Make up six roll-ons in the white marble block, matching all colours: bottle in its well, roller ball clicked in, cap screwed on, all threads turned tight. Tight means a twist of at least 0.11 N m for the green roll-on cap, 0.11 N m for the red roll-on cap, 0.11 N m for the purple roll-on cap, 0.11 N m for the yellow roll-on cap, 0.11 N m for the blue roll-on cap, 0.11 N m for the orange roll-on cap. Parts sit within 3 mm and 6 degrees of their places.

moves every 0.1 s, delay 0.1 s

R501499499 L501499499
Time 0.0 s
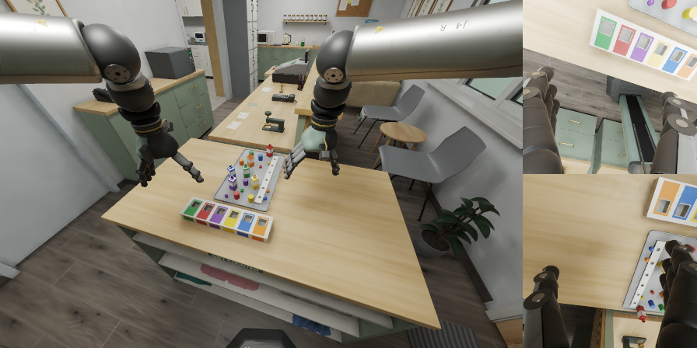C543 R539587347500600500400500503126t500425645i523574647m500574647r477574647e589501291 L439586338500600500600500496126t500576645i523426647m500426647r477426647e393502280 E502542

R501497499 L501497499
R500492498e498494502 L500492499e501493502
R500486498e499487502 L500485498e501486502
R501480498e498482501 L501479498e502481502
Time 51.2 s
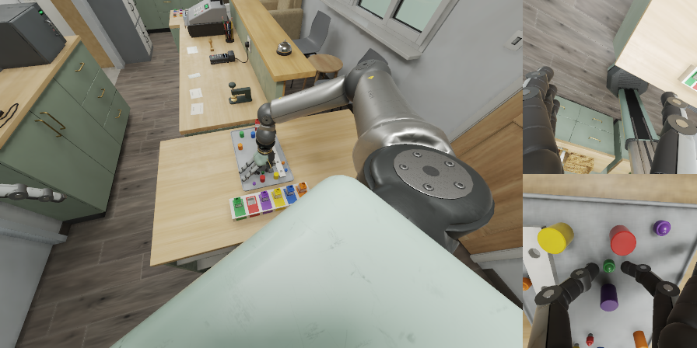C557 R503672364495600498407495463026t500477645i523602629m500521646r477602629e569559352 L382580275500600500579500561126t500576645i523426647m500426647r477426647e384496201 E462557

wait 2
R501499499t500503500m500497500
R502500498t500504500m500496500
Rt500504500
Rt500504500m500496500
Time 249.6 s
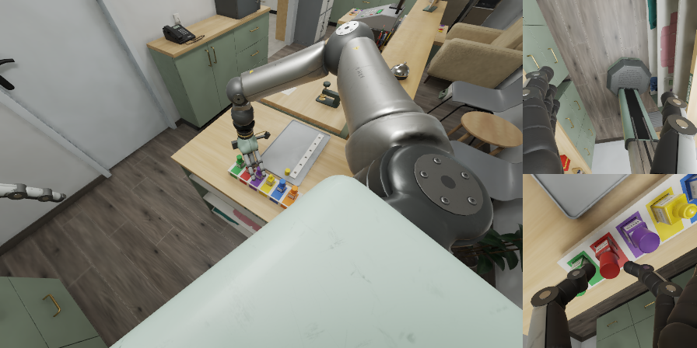C557 R489650361505600492552491415034t500473645i523602630m500525646r477602629e550542356 L382580275500600500579500561126t500576645i523426647m500426647r477426647e385495200 E462557

R500499498500445500500
R500499498500444501500e490494499
R501499498500445501500e497500500
R501499498500444500500
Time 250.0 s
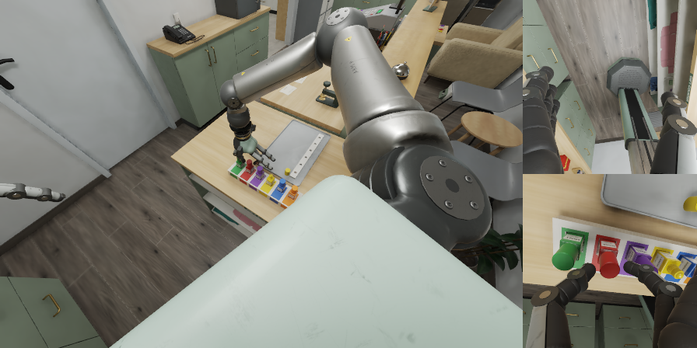C557 R489649361509600498598491482034t500473645i523602630m500525646r477602629e545538355 L382580275500600500579500561126t500576645i523426647m500426647r477426647e385495200 E462557

R501500498500444500500e500502500
R500500499500444500500e506506501
R501499499499445500500e509506501
R502499499499447500500
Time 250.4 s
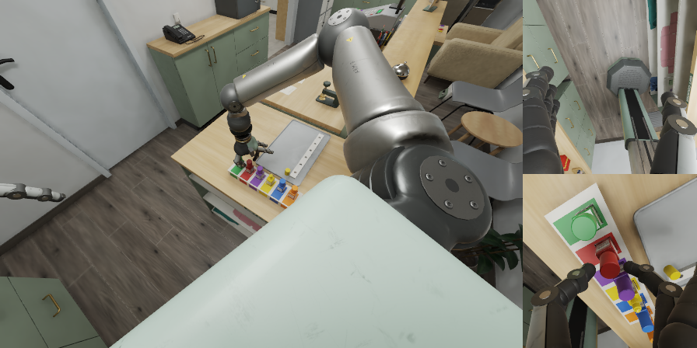C557 R489649361507600506578491562034t500473645i523602630m500525646r477602629e547538356 L382580275500600500579500561126t500576645i523426647m500426647r477426647e385495200 E462557

R502499499500457501500
R500499499500471501500
R501500498500484500500
R500499499
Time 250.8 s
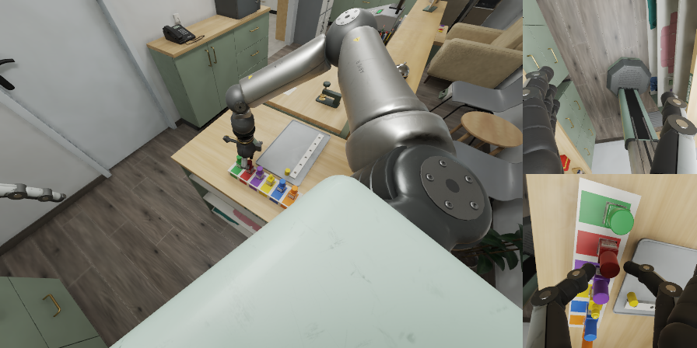C557 R489650361502600508524491597034t500473645i523602630m500525646r477602629e550538355 L382580275500600500579500561126t500576645i523426647m500426647r477426647e385495200 E462557

hold
hold
R501499500t500501500m500499500
R501500500t500504500m500496500
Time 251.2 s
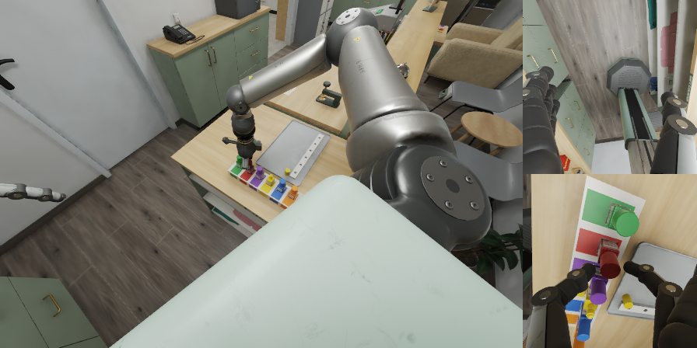C557 R489650361502600508520491598034t500473645i523602630m500525646r477602629e550538355 L382580275500600500579500561126t500576645i523426647m500426647r477426647e385495200 E462557

hold
Rt500504500m500496500
R501499499t500504500m500496500
R501499499500502500500t500504500m500496500
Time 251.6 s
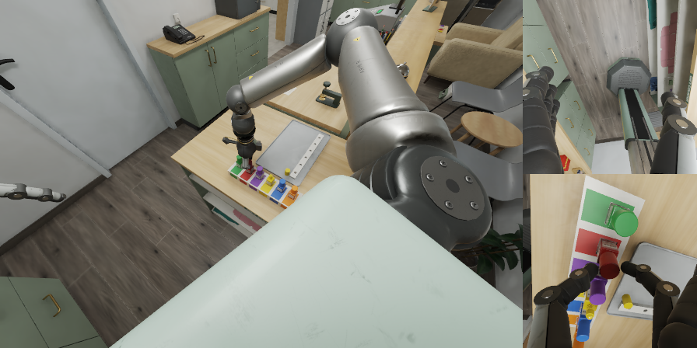C557 R489650361502600508520491598027t500477645i523602630m500521646r477602629e550538355 L382580275500600500579500561126t500576645i523426647m500426647r477426647e385495200 E462557

R501499499500512500500t500504500m500496500
R500500499500524500500t500499500m500496500
R500501499500539500500t500505498i500499501m500492497r500499501
R501501499501551499500t500511496i500495504m500482493r500494505
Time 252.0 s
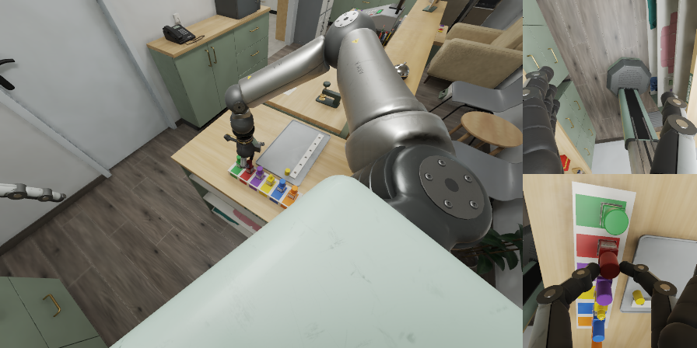C557 R489650361504600507545492589022t500478645i523602630m500518647r477602629e549539356 L382580275500600500579500561126t500576645i523426647m500426647r477426647e385495201 E462557

R500500500501556499500t500517494i500494505m500476489e491508501
R500499500500557500500t500516494i500494505m500478490r500494505
R500499500500557500500t500517494i500494505m500477490r500494505
R501499500501558500500i500494505r500494505
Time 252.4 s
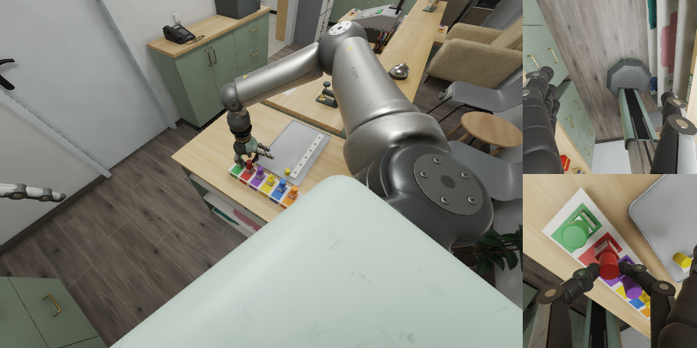C557 R489650361509600501597491524018t500480644i523597634m500516646r477597634e548543356 L382580275500600500579500561126t500576645i523426647m500426647r477426647e385495200 E462557

R501499500501558500500i500493505r500493505e502507500
R501499500500559500500i500494504r500493504
R501499500500558500500e505501500
R501500499500558499500i500496502m500476489r500495503
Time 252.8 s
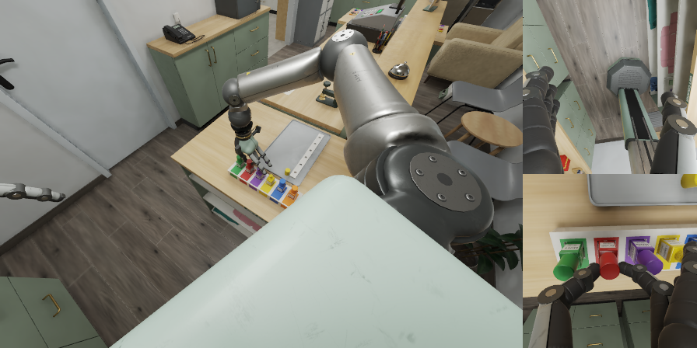C557 R489650361507600494580491440018t500481644i523589640m500517646r477588640e550546356 L382579275500600500579500561126t500576645i523426647m500426647r477426647e385495200 E462557

R501499499500558499500t500515494i500496502r500493504
R502499499500558500500e514509500
R502499499501558500500i500495502
R502500499501557500500
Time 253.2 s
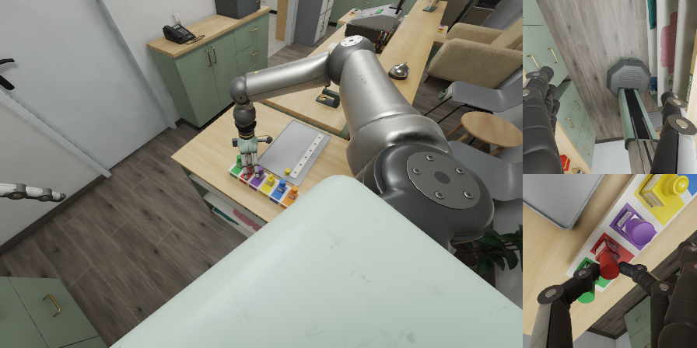C557 R489650361500600491505491401018t500481644i523585642m500517646r477582644e555549356 L382580275500600500579500561126t500576645i523426647m500426647r477426647e385495200 E462557

R502500499500558500500i500495502r500498501
R501499499500558500500i500495502e511506498
R501499499500558500500
R501499498500558500500
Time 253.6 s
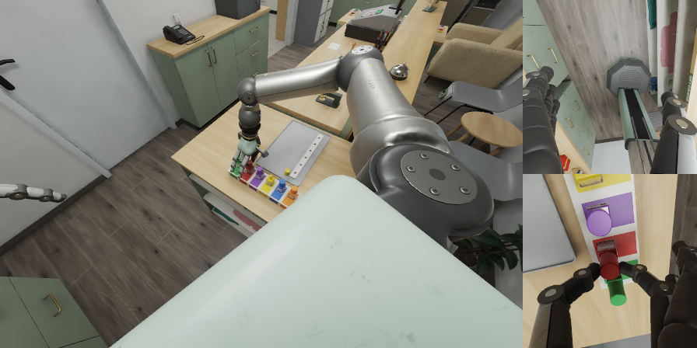C557 R489651361493600494426491434018t500481644i523579644m500517646r477580644e562553355 L382580275500600500579500561126t500576645i523426647m500426647r477426647e385495201 E462557

R501500498500557500500
R500499498500558500500e500504500
R501499498500558500500
R500499498500558500500
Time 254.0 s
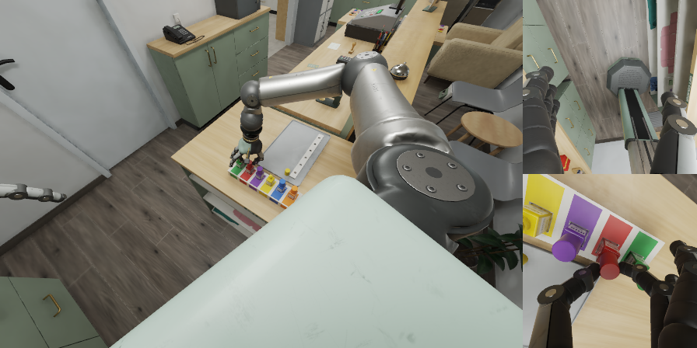C557 R489650361491600502401491515018t500481644i523577645m500517646r477580645e565555354 L382580275500600500579500561126t500576645i523426647m500426647r477426647e385495200 E462557

R500499499500558499500
R500500499500557499500e488503502
R500499498501546500500e488494503
R500499498501532500500
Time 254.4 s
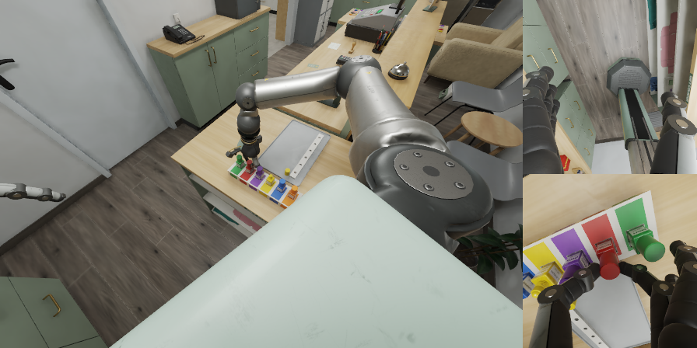C557 R489651361496600507445491583018t500481644i523577645m500517646r477580645e563558354 L382580275500600500579500561126t500576645i523426647m500426647r477426647e385495200 E462557

R500499499500517500500
hold
hold
R501498499t500512496m500482493
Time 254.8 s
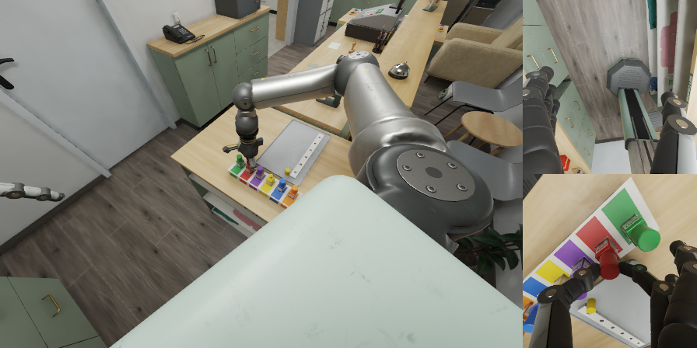C557 R489650361497600508465491593018t500481644i523577645m500517646r477580645e561556355 L382579275500600500579500561126t500576645i523426647m500426647r477426647e385495200 E462557

Rt500504499m500494498
Rt500499500m500501500
R500498499500499500500
R500498499500495500500t500499500
R500498499500488500500m500500499
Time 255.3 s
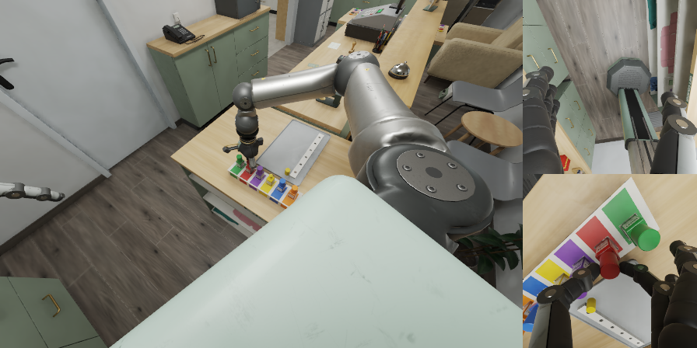C557 R489650361497600508464491593022t500479645i523577645m500519647r477580645e561556355 L382579275500600500579500561126t500576645i523426647m500426647r477426647e385495200 E462557

R501498499500474500500t500497500i500502499m500503500r500501499e502494500
R501498499500462501500t500494500i500509495m500506500r500508495
R502499499500453501500t500493500i500514493m500507500r500514492
R502500500500448500500t500496500i500518489m500504500r500516490
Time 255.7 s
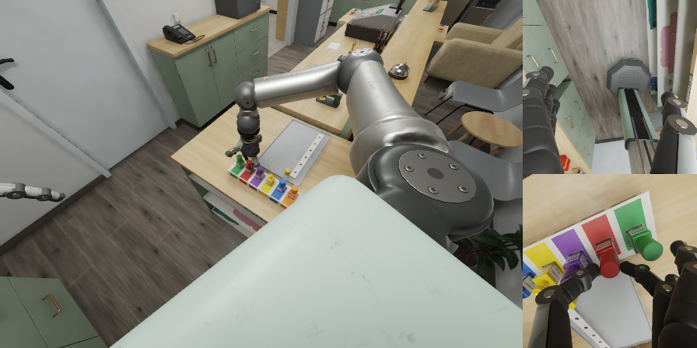C557 R489650361494600507433491573027t500477645i523579644m500521646r477581644e563554354 L382579275500600500579500561126t500576645i523426647m500426647r477426647e385495200 E462557

R501499500500446500500i500515490r500514490e501494500
R501499500500445500500i500511492r500510492
R500499500500444500500i500507495
R500500499500445500500i500505496r500504497
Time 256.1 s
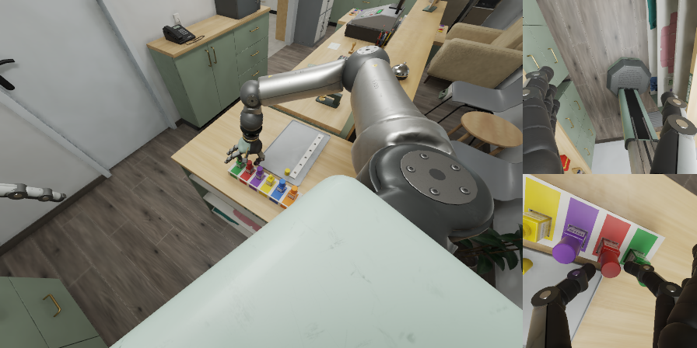C557 R489650361491600501400491501035t500473645i523598633m500525646r477598633e565553354 L382580275500600500579500561126t500576645i523426647m500426647r477426647e385495201 E462557

R500499499500445500500r500502498e488492503
R500499499500445500500r500501499
R499498500500445500500
R500499500500446500500r500503497
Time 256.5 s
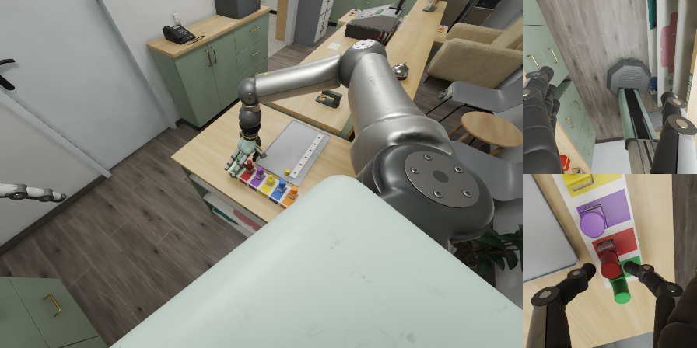C557 R489650361494600494433491426035t500473645i523602629m500525646r477601631e561550355 L382580275500600500579500561126t500576645i523426647m500426647r477426647e385495200 E462557

R500499499500445500500e481489502
R500499499500445500500
R500499499500445500500
R500499498499446500500
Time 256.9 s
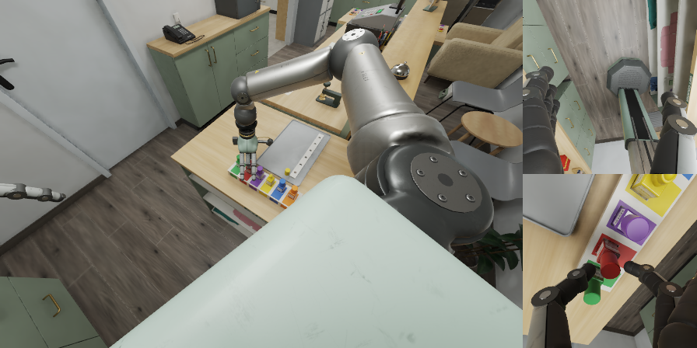C557 R489650361501600491510491401035t500473645i523602629m500525646r477600631e554545356 L382580275500600500579500561126t500576645i523426647m500426647r477426647e385495200 E462557

R500499499500445500500e481488500
R500499499500445501500
R500499498500445501500
R501499498500445500500
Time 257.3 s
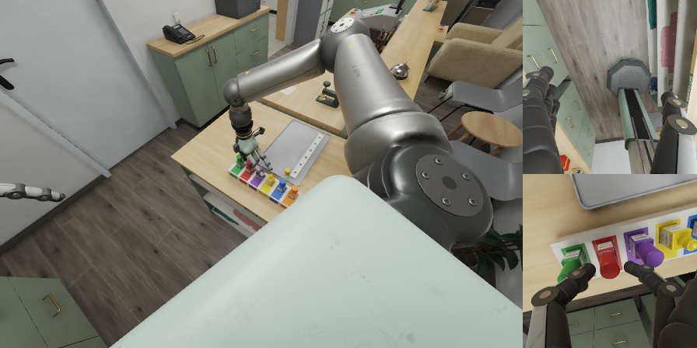C557 R489650361507600494580491440035t500473645i523602629m500525646r477600631e548541356 L382579275500600500579500561126t500576645i523426647m500426647r477426647e385495200 E462557

R500499498500445500500
R500499499500445500500e496498500
R501499499500445500500
R502500498500445500500e503502500
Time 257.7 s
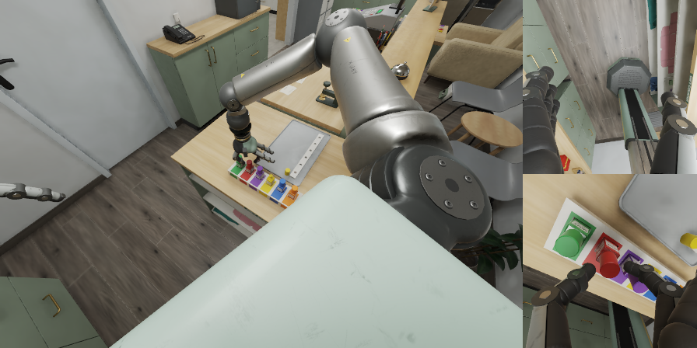C557 R488650361509600502598491520035t500473645i523602629m500525646r477600631e545538356 L382580275500600500579500561126t500576645i523426647m500426647r477426647e385495200 E462557

R501499498500445501500e511509501
R501499498499448501500
R502499500500458500500
R502500499500470500500
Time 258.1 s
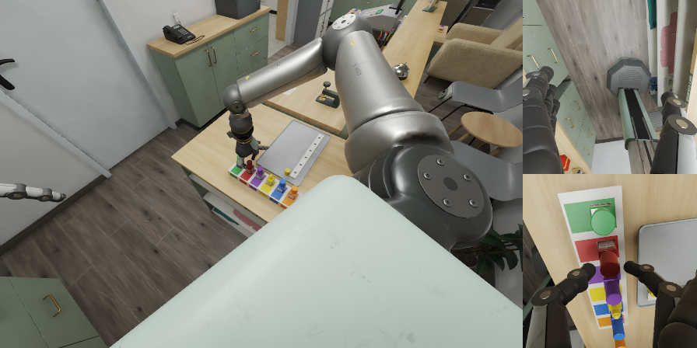C557 R489650361505600507551492585035t500473645i523602629m500525646r477600631e549540356 L382580275500600500579500561126t500576645i523426647m500426647r477426647e385495200 E462557

R500499499500484500500
hold
hold
hold
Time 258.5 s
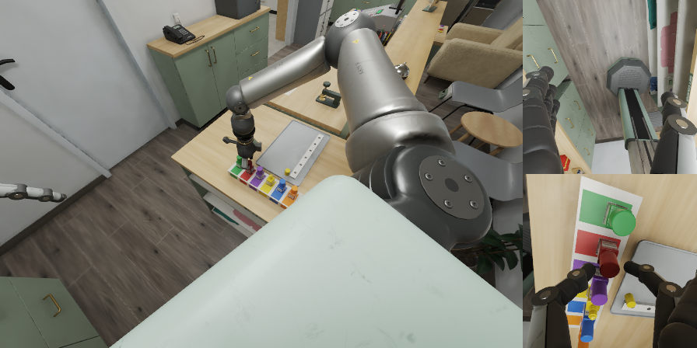C557 R489650361503600509525491596035t500473645i523602629m500525646r477600631e550539356 L382580275500600500579500561126t500576645i523426647m500426647r477426647e385495201 E462557

R501500499t500503500m500497500r500502498
R501501499t500505500m500496500
Rm500496500
Rt500505500m500496500
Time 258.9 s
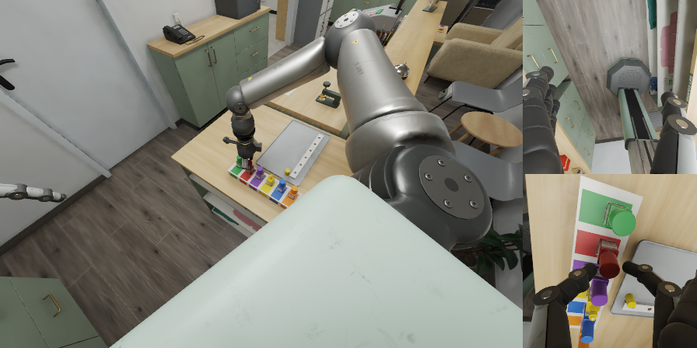C557 R489651361503600508525491596030t500475645i523602629m500523646r477600632e550539356 L382580275500600500579500561126t500576645i523426647m500426647r477426647e385495200 E462557

Rt500505500m500496500
R500499499500502500500t500505500m500496500
R501499500500511500500t500505500m500496500
R501500500500522500500t500503499m500495499
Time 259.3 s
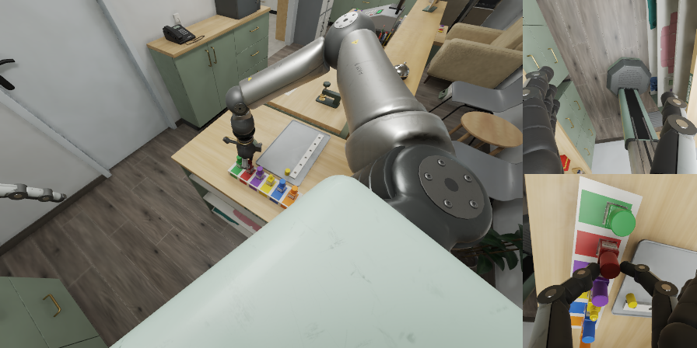C557 R489651361503600508528491595022t500480645i523602629m500520647r477600632e550539356 L382580275500600500579500561126t500576645i523426647m500426647r477426647e385495201 E462557

R500500500500537500500t500509497i500495504m500486495r500500499
R500500500501549500500t500514494i500494505m500477490r500497502
R500500500501554500500t500516493i500494505m500475488r500494504
R501500500500554500500t500517493i500494505m500475489r500495504
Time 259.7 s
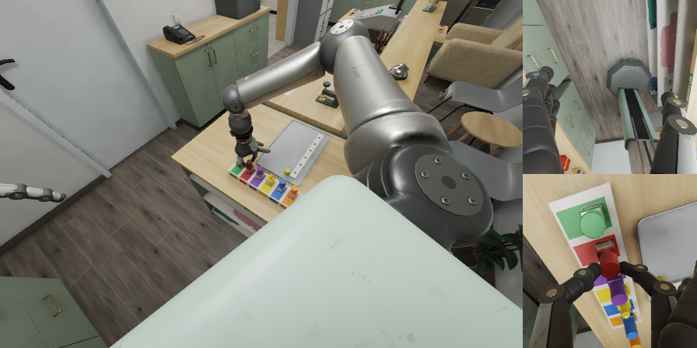C557 R489651361507600505578491562019t500481645i523598632m500517646r477595635e548542356 L382580275500600500579500561126t500576645i523426647m500426647r477426647e385495201 E462557

R501500499500555500500i500494505r500497502
R501500499500556499500i500493505r500499501
R501500500500556499500i500493504r500499501e499505501
R501500500501555499500i500493504r500498501e500498500 Le500501503
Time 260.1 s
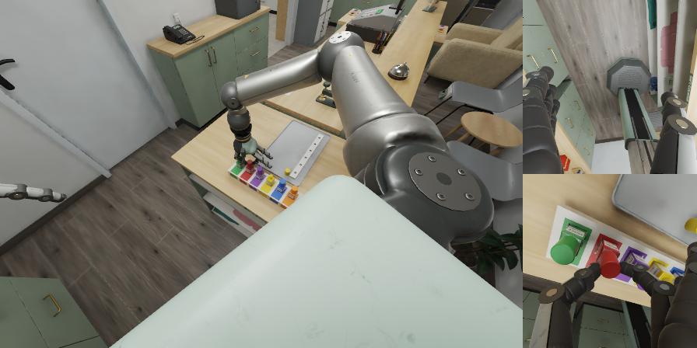C557 R489651361509600498598491483018t500481644i523592638m500517646r477590639e549547356 L382580275500600500579500561126t500576645i523426647m500426647r477426647e385495201 E462557

R501500499501554500500i500493504r500498501
R502500499500554500500i500493504
R502500499500555500500i500493504e510508500
R502500499500555500500
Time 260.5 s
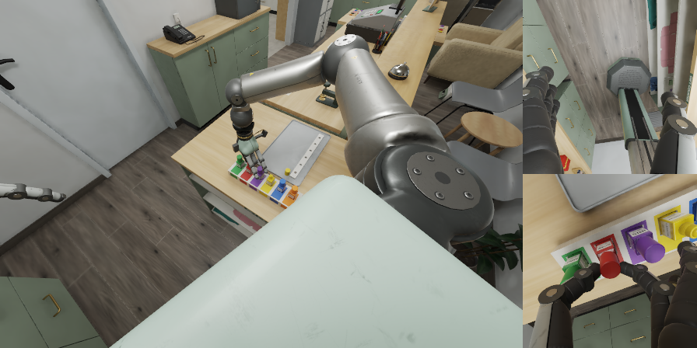C557 R489651361504600492553491416018t500481644i523583642m500517646r477584643e552549356 L382580275500600500579500561126t500576645i523426647m500426647r477426647e385495201 E462557

R501500499500555500500i500496502
R501500499500553499500
R501500499500548499500
R501500499500541500500e508505499
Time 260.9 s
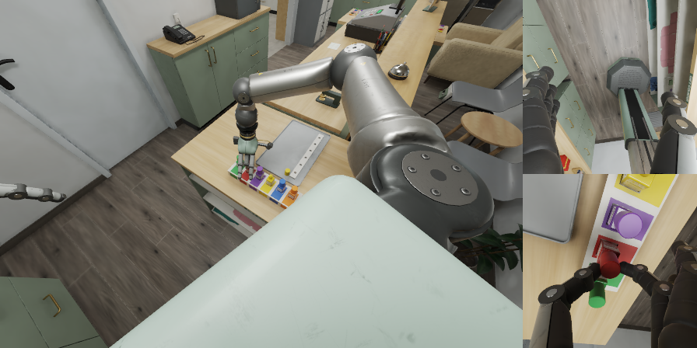C557 R489651361498600491475491404018t500481644i523579645m500517646r477584643e558552355 L382580275500600500579500561126t500576645i523426647m500426647r477426647e385495200 E462557

R501499499500534500500
R501499499500528500500
R500500499500525500500t500514495i500498500m500479491
R500499499500525500500t500509497i500498501m500486495
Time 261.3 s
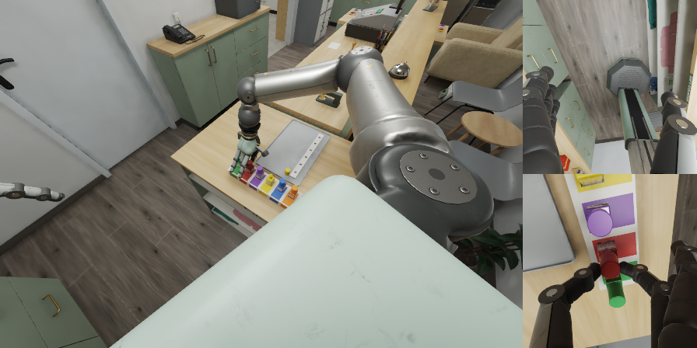C557 R489650361494600493432491427018t500481644i523579645m500517646r477584643e562554355 L382579275500600500579500561126t500576645i523426647m500426647r477426647e385495200 E462557

R501499498501525500500t500507498m500489496
R501499498501524500500
R500500499500525500500e499501500
R500500499500525500500
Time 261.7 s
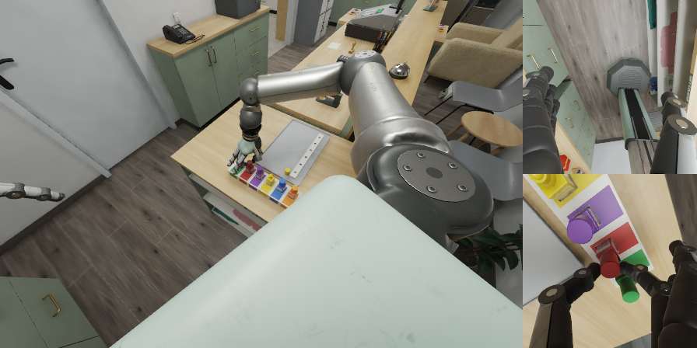C557 R489651361492600497410491458020t500481645i523577646m500518646r477584643e564555354 L382579275500600500579500561126t500576645i523426647m500426647r477426647e385495200 E462557

R500500498500525500500
R501500498500525500500
R501499499500525500500t500510497i500501499m500486495
R501500499500525500500t500511496m500483494
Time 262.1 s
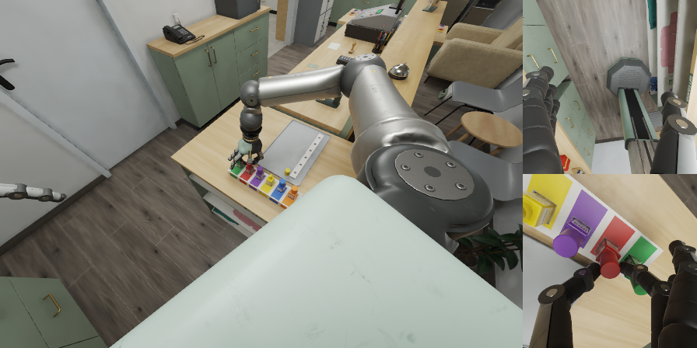C557 R489651361491600500401491495020t500481645i523577646m500518646r477584643e565557354 L382580275500600500579500561126t500576645i523426647m500426647r477426647e385495201 E462557

R500500498500525500500t500512495m500482493
R500499498500525500500t500513495m500480492
R500499499500525500500t500515494m500478491e495500501
R500500499501524500500t500516493m500476489
